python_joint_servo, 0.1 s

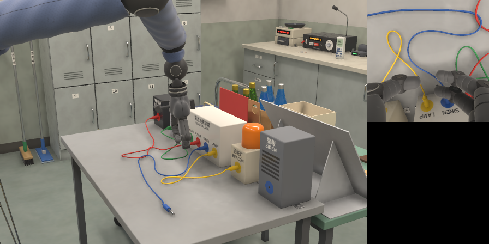R joints 111 44 -124 112 -66 2 81, 732 -288 86, 8 -2 -100, 29 96 1, 25, tips 0 -25 159, 15 24 160, -15 23 160. Torso joints 673. Camera 87 -1568 620, 43 85 -30, 89 -46 -2
arm.servo_j([1.929, 0.775, -2.161, 1.947, -1.149, 0.030, 1.413])
arm.gripper.move(0.025)
arm.move_thumb(0.000, -0.025, 0.159)
arm.move_index(0.015, 0.024, 0.160)
arm.move_middle(-0.015, 0.023, 0.160)
torso.move(0.673)

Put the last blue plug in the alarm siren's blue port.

arm.servo_j([1.945, 0.858, -2.169, 2.013, -1.200, 0.003, 1.657])
